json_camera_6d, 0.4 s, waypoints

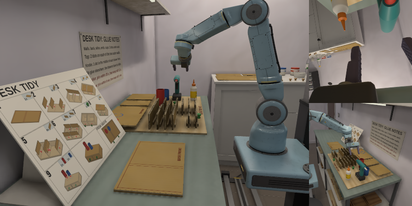R 176 -189 1217, 18 53 83, -96 -10 27, 58. Base. Camera 1205, -3 -96 -26
{"arm": {"position": [0.176, -0.189, 1.217], "rotation": [-0.221, 0.845, -0.487, -0.959, -0.097, 0.267], "gripper": 0.058}, "base": [0.000, 0.000, 0.000]}

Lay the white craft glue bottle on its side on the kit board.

{"arm": {"position": [0.246, -0.114, 1.242], "rotation": [-0.067, 0.962, -0.266, -0.986, -0.024, 0.164], "gripper": 0.058}, "base": [0.000, 0.000, 0.000]}
